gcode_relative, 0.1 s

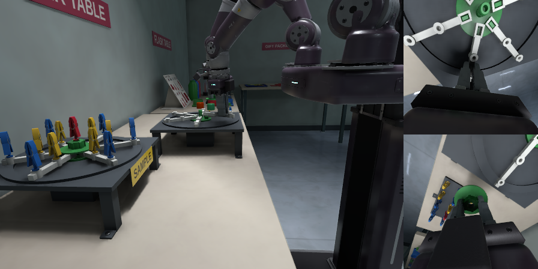R 385 -373 167, 0 -1 -100, 74 67 -1, 34. L 345 -118 135, -7 -9 -99, -50 -86 12, 10. Base. Camera 347 750 291, 9 -96 -27, -100 -8 -3

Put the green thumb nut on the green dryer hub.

T1 G91 G1 X0.0 Y0.0 Z0.0 A0.0 B0.0 C0.0 S0.0
T2 G91 G1 X-0.2 Y-0.5 Z-3.2 A0.0 B0.0 C0.0 S0.0
